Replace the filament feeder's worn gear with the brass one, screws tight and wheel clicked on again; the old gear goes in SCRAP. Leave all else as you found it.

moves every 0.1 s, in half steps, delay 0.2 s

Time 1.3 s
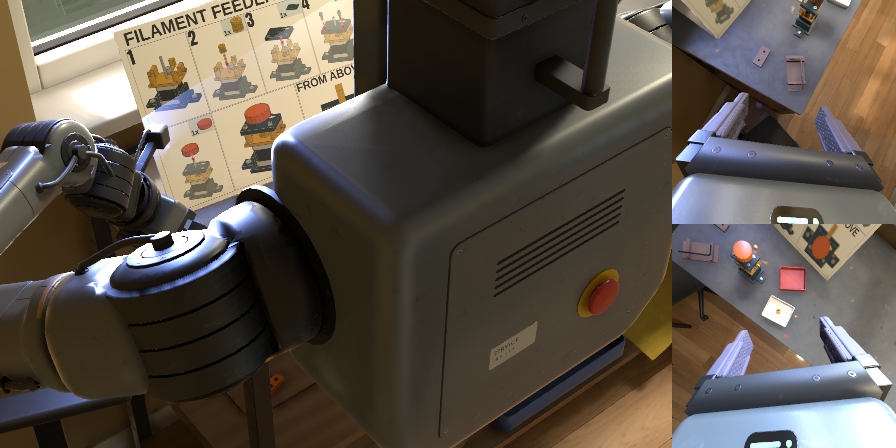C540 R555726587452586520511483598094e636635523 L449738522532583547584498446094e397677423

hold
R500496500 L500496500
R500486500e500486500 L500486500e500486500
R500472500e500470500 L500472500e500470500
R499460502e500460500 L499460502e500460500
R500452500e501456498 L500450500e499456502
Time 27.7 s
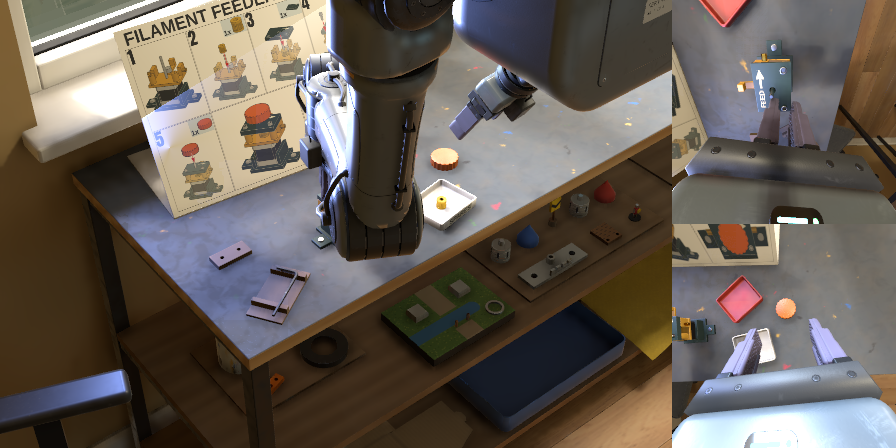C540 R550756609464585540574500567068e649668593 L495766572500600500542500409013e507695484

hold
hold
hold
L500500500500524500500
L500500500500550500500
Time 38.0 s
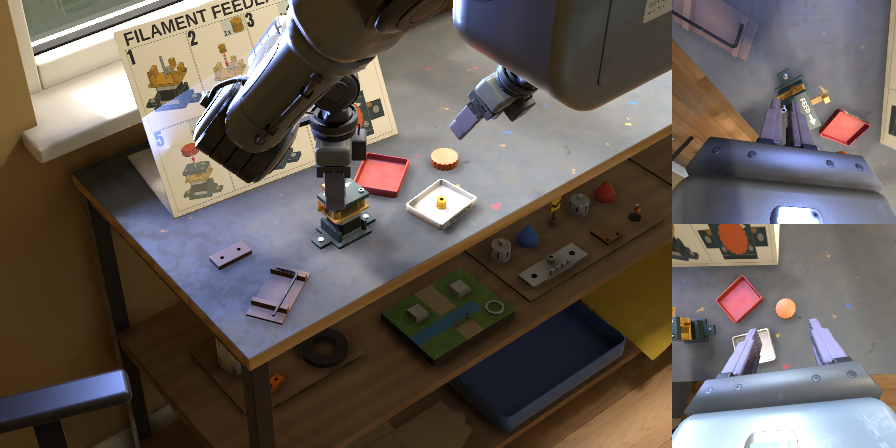C540 R550756609464585540574500567068e649668593 L496765572500600500514500599013e473680502

L500498500500612500500
L500498500498612499500
L500500500500612500500
L500500500500612500500
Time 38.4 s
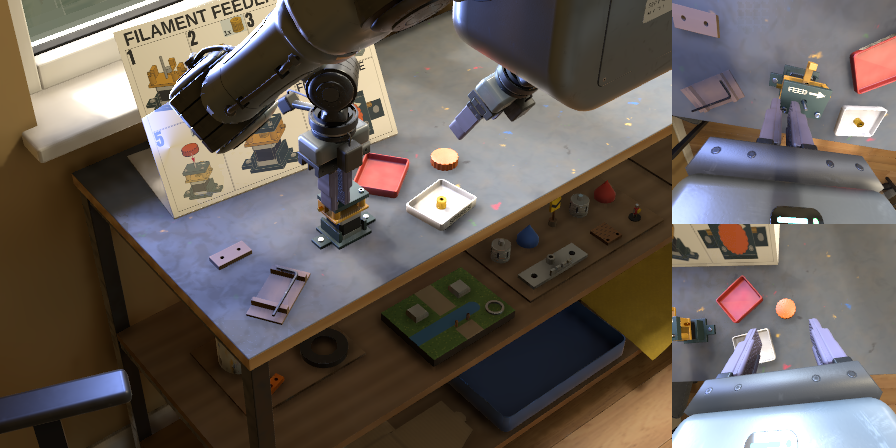C540 R550756609464585540574500567068e649668593 L496765572500600500584500554013e467673507

L501500498500612500500
L501498503500612500500e487476519
L500500500500612500500
L500500500500612500500
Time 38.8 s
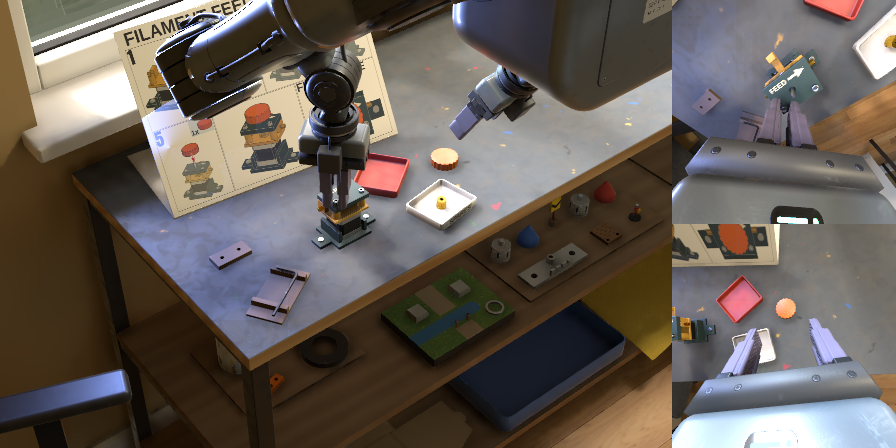C540 R550756609464585540574500567068e649668593 L496765572499600500596501471013e463667512

L500498500500612500500
L500500500498612499500
L500500500498606499487
L500500500500576500500
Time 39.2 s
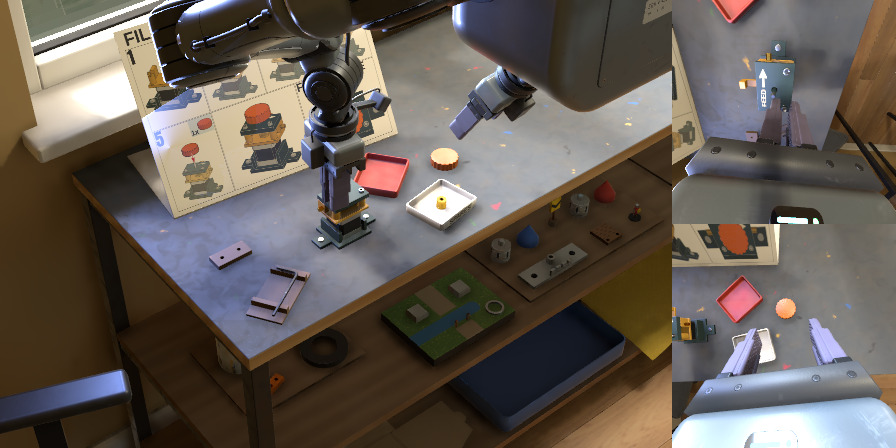C540 R550756609464585540574500567068e649668593 L496765572500600500540500408013e460661517

L500500500500542500500
L500500500500518500500
hold
hold
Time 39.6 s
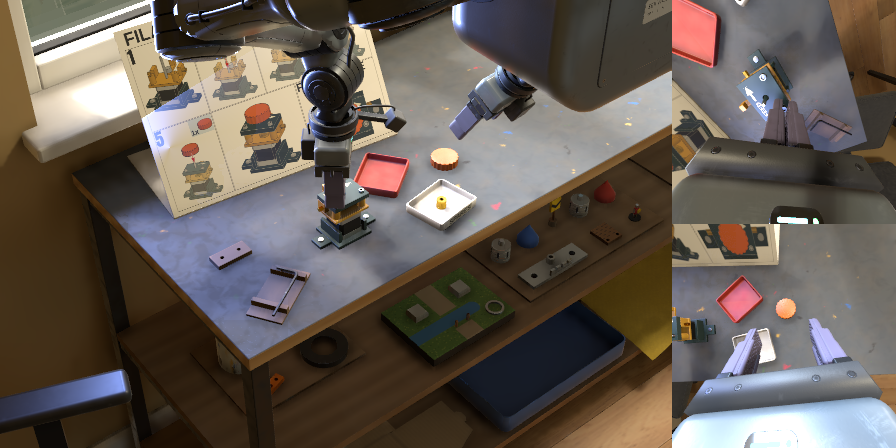C540 R550756609464585540574500567068e649668593 L495765572500600500491500400007e460655522

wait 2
L500500500500476500500
L500500500500448500500
L502500501501420498500
L502498501501398498500
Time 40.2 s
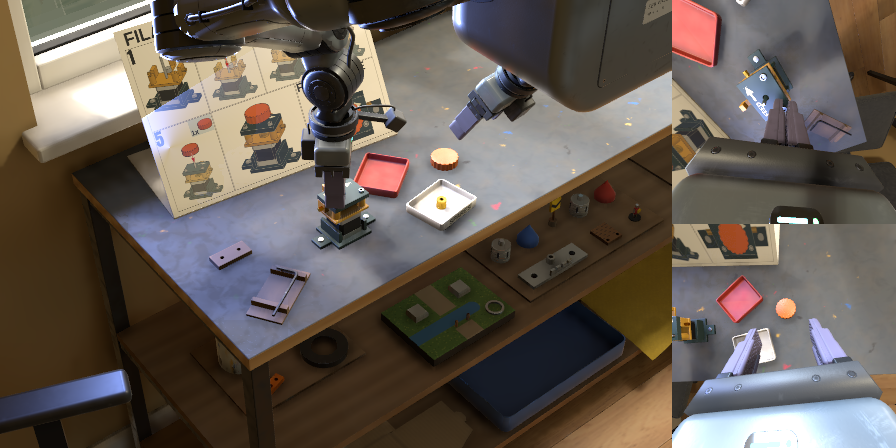C540 R550756609464585540574500567068e649668593 L495765572499600500498500400007e460656521

L502498501500390500500
L501498503500388500500
L501498503500388500500
L499498502500388500500e514534471
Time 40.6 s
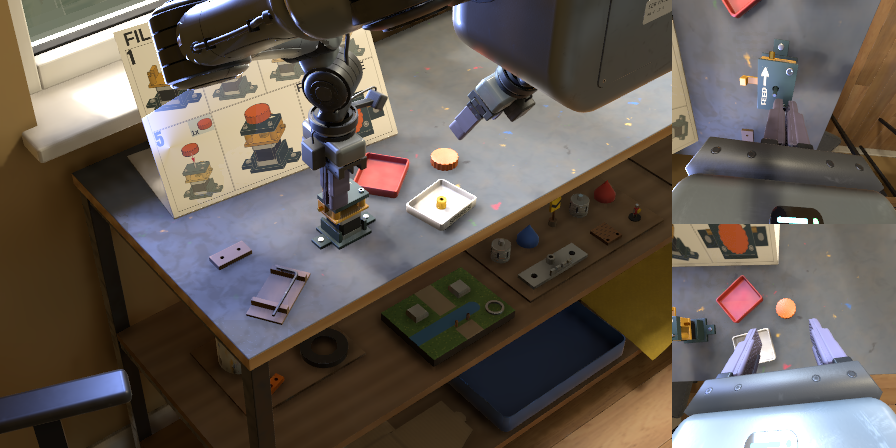C540 R550756609464585540574500567068e649668593 L496765572500600500564500423007e461662517

L499498502502388501500
L499498502502388501500
L499498502501388498500
L499498504500388500500
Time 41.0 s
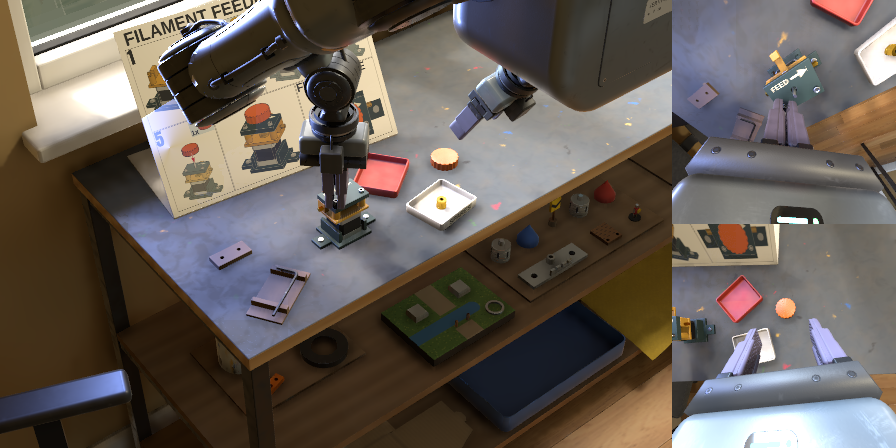C540 R550756609464585540574500567068e649668593 L496765572500600500600500499007e464669511

L499498504500388500500
L497498501502388501500
L497498501502388501500
L497498501500388500500
